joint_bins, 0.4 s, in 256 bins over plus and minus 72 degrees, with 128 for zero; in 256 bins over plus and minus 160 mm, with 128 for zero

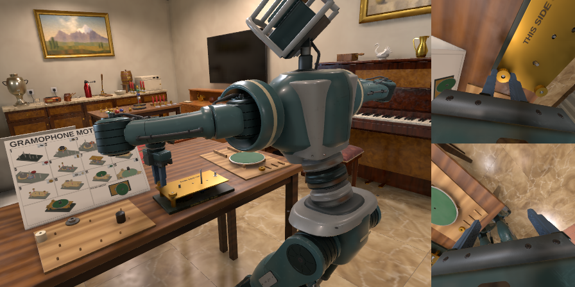R joints 115 99 -102 136 -83 102 -106, 267 -370 975, 0 0 -100, -58 -82 0, 101. L joints 86 66 -96 112 85 -82 -36, 414 304 872, 0 0 -100, -99 -14 0, 27. Torso joints 361. Base. Camera -441 705 1272, 76 -59 -28, -63 -78 -6

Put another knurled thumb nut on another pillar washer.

128 128 128 128 128 128 128 235 129 128 126 129 128 129 40 48 128 128 128 128
